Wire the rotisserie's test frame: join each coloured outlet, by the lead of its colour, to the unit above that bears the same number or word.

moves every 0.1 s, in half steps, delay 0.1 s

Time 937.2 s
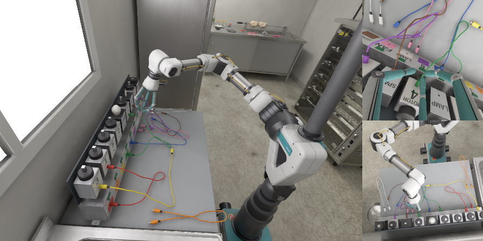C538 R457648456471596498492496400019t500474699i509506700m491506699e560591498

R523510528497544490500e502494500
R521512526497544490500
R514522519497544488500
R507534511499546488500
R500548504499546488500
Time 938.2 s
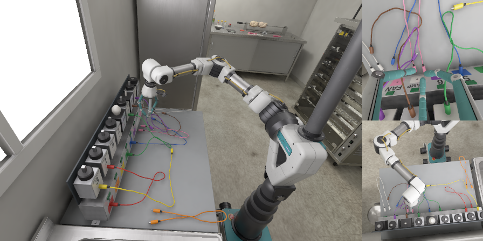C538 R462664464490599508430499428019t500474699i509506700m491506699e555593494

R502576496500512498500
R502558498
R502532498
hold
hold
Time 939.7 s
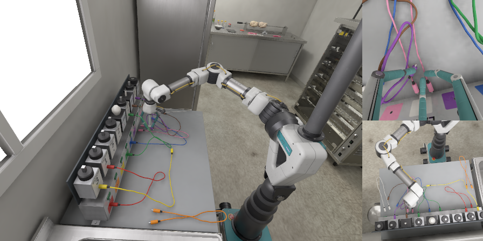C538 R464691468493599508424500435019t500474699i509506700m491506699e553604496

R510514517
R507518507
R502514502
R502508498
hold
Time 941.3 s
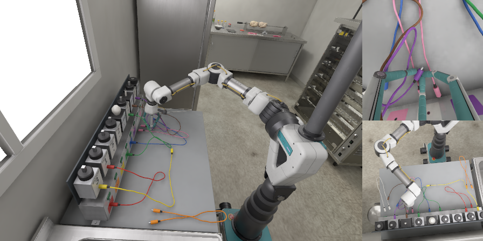C538 R465694472493599508424500435009t500477700i504502701m495502701e555605498

R504484483500510500500t500511497i483491492m516492492
R505480477500520500500t500515496i478488489m520489489
R509482471500530502500
R509490469500538500500i479489490
R509496469500542500500
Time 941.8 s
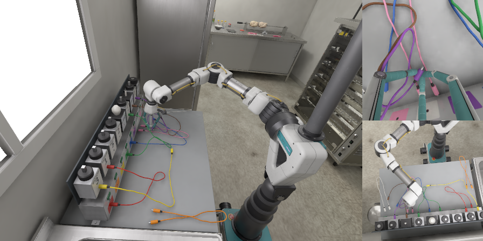C538 R466692469494599509418500443006t500479699i504501700m496501700e555604497

R509498469500544500500e484496484
R509498471500544500500e484496484
R507496473500544500500e488494485
R507496473500544500500e486494483
R507496473500544500500
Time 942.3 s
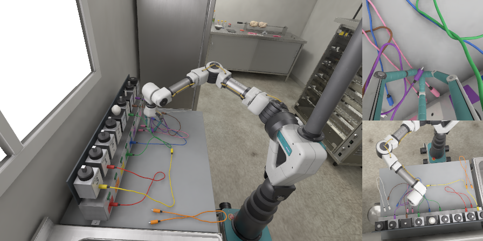C538 R467692463497599510404500473006t500479699i504501700m496501700e552602494

R507498475500544500500
R506498479500544500500
R506500485500544500500
R505500487500544500500
R505500489500544500500
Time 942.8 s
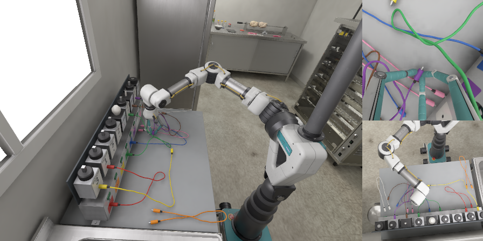C538 R469692458501599510400500506006t500479699i504501700m496501700e549601491

R503498492500544500500
R503498494500544500500e491498489
R503498494500544500500
R503498492500544500500
R505500493500544500500
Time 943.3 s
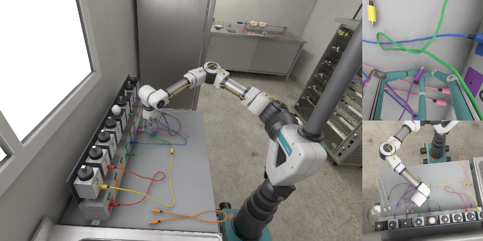C538 R469693457505599509408501539006t500479699i504501700m496501700e548601489

R505500493500544500500
R503500494500544500500
R503500492500544500500
R503500492500544500500e493498491
R503502494502544500500
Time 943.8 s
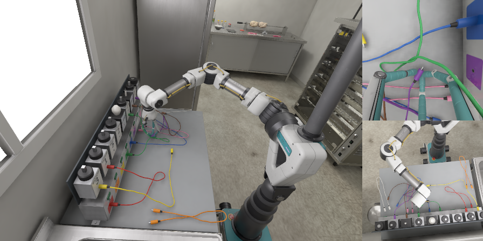C538 R470693455508599507426501568006t500479699i504501700m496501700e547601488

R499504494502542502500
R500506496500534500500
R500506496500524500500
R500502496500514500500
R502500496
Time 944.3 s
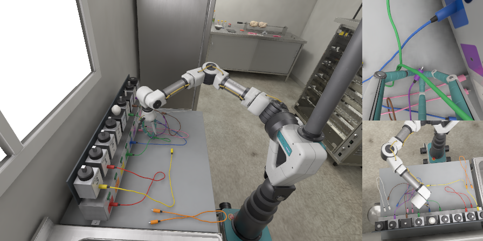C538 R470695455509599505448500586006t500479699i503501700m496501700e546601487

hold
hold
hold
hold
Rt500507498i486492493m514493493
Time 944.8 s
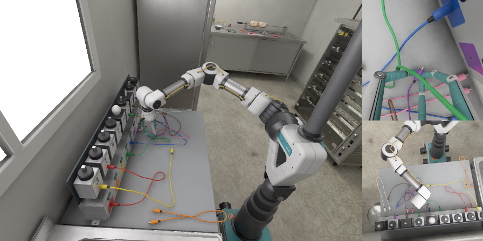C538 R470695454509599505451500587006t500479699i503501700m495501700e546601487

Rt500495500i503502499m497503499
hold
Rt500495500i503503500m496504500
Ri504504500
Rt500500499i504504500
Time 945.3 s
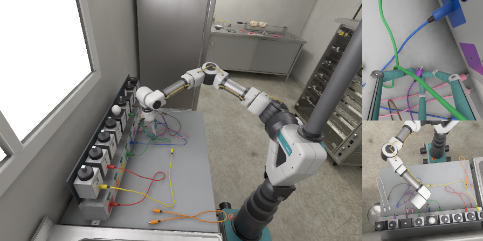C538 R470695454509599505451500587015t500473699i505503699m491504699e546601487

Rt500502500i505503500
Ri507503501
Ri507503502
Ri505501502
Ri501499502
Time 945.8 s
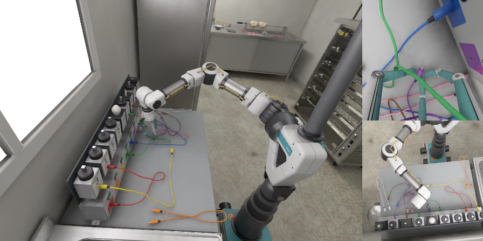C538 R470695454509599505451500587019t500475699i511507699m490505700e546601487

Ri499497501
Ri497497501
hold
hold
R504482498i500501500
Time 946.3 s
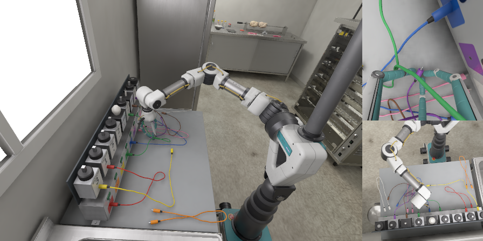C538 R470695454509599505451500587017t500475699i508504700m490505700e546601487

R504462498i502502500
R502428498500496500500i502503500
R504404500500490500500t500499501i501501500e508464497
R511394505498478500500e512460503
R517400508496462498500e519462508
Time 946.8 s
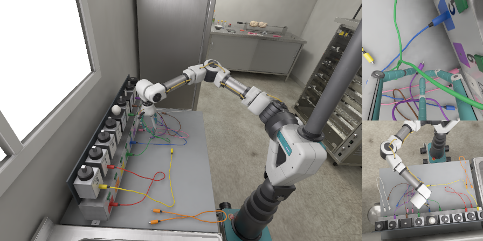C538 R470683454509599505448500585019t500474699i509506700m490505700e547597487

R515434508494430497500
R508464503491398493500
R506490499491376493500t500499500e496518504
R502498498489368491500e494518501
R502498498489366493500
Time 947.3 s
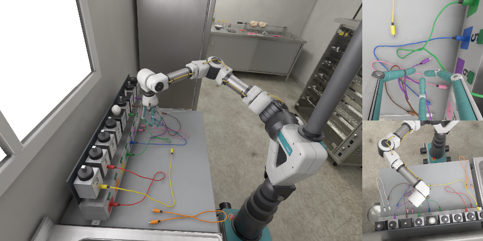C538 R472672456509599505407507535019t500473700i509506700m490505700e550594489

R502496498487366493500
R502498498487364493500e494516503
R502498498489364493500
R504498498489366493500
R504496498489366493500e496518502
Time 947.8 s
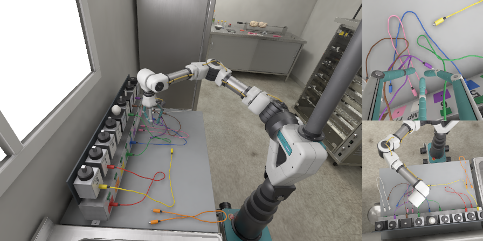C538 R472672456509599505422510438020t500473700i509506700m490505700e550597490

R502498498487366493500
R504498498489370495500e500510504
R509498495491398505500
R517498494490430517500
R522500496489454525500
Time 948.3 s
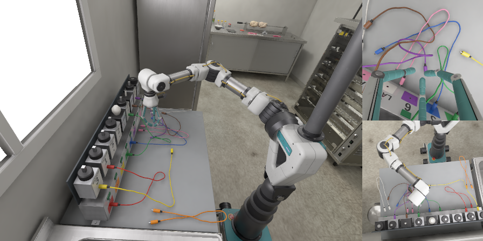C538 R472672455506600504502504400020t500473700i509506700m490505700e550599492

R522504496487462530500
R521508494487466530500
R523514493487466530500
R523520493487466530500
R521526494487466528500
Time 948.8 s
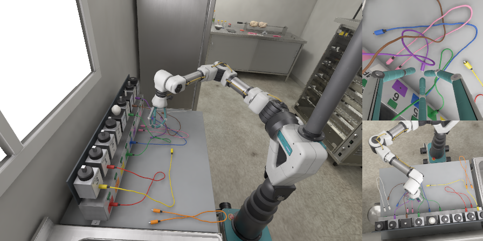C538 R475674454484599494530499405020t500473700i509506700m490505700e564604505

R521532494487464528500
R520536496487466528500
R516526496490476519500
R508512497
hold
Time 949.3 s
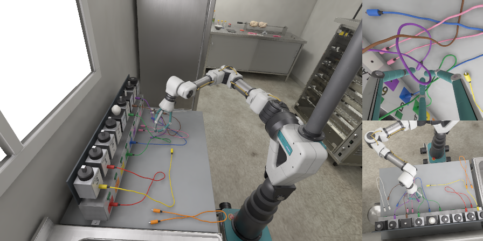C538 R478681453469593480552498414020t500473700i509506700m490505700e578612515

hold
hold
R502516500500502502500
R500534500
R500556498e498516500
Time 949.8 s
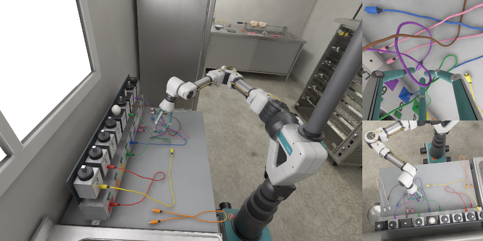C538 R477682453469593479552498414020t500473700i509506700m490505700e579613515

R500564498e496512498
R502558498e496514498
R504542498
R504524500
R502508498
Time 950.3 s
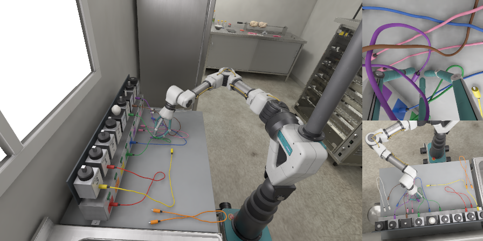C538 R477694453468593479552498414019t500473700i508505699m490505700e578616515

Ri504501501
Rt500501500i508502502
Ri510502503
Rt500503500i501499501m503499500
Rt500505500i499498501m505498500
R500504498t500505500
Rt500505500i499498501m504497500
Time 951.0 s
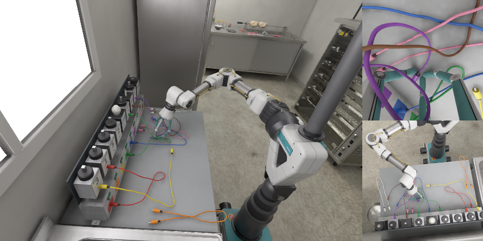C538 R477695453468592479552499414012t500477699i505504698m494504700e578616515

R498502496t500505500i498498501m505497500
Rt500505500m505497499
Rt500501500i497498501m502499499
Rt500499500i496498501
Ri496498500
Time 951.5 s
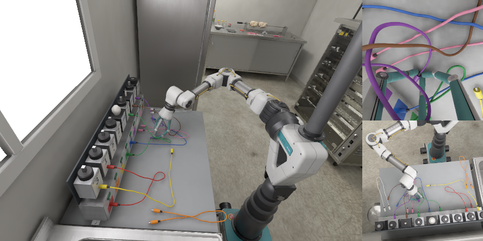C538 R476695453468592479552499414007t500481700i503502699m494503701e578616515

Rt500502500i499499499m505498498
Rt500506499i494497497m511495496
Rt500510497i489494494m516492493
R506490497t500511496i486493493m518491492
R510474497
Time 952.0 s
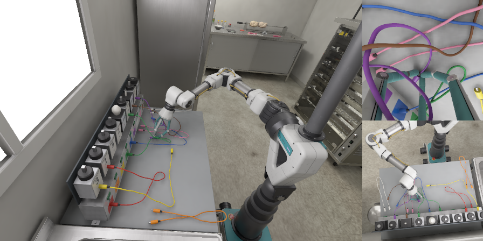C538 R476695453468592479552499414004t500484699i502499699m494502700e578617515

R510454497500504500500t500508498i488495496m515492494
R507444495500510500500t500506499i491496497m513493495
R497454494500522500500
R487472493500532502500i490496496
R479490494500540502500
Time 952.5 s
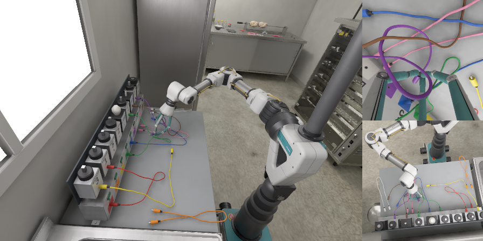C538 R477687452466592482544499410004t500484699i502499699m495503701e579615516

R477496493500542502500
R479494490500544502500
R481490488500544502500e470494483
R478490486500540504500e468492482
R475494489500534502500
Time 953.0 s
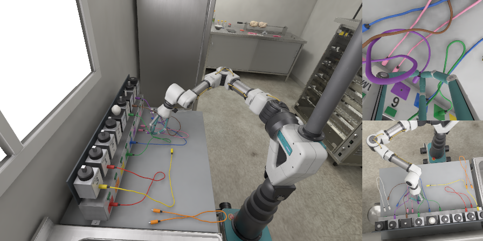C538 R471685452461592494513499401004t500484699i502500699m495503701e573614513

R471502491500522502500
R469506495500512502500
R479506496
hold
hold
